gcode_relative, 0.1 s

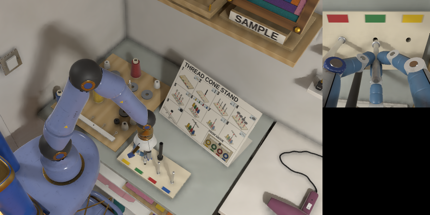R 317 -200 103, -1 0 -100, 50 87 -1, 4, tips 0 -11 146, 9 5 146, -8 4 146. Base. Camera -275 -647 1439, 50 32 -80, 59 -81 4

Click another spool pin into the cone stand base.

G91 G1 X-0.5 Y-0.8 Z-1.9 A0.0 B0.0 C0.0 S0.0
